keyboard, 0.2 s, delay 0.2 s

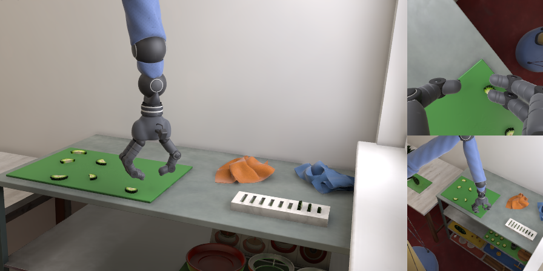R -130 446 1215, 0 100 0, -90 0 -44, 46, tips 0 -35 158, 15 33 160, -15 33 160. Base. Camera 515, 1 26 97, 100 -5 0

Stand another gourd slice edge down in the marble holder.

> a18 f12 w3 e2
